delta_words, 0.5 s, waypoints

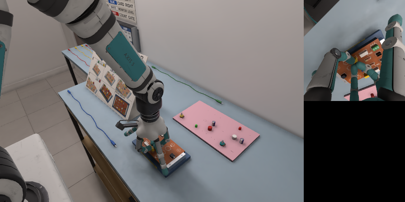R -39 556 448, -3 100 -1, 77 3 64, 7, tips 0 -11 133, 108 -35 134, 7 10 133, -7 9 133, -107 -35 135. Base. Camera 1403, -4 61 79, 100 7 0

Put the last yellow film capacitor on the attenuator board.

R down 2 tipaway 0 close 4t500502499i501500499m499499500r501498499l499499498 B500500500
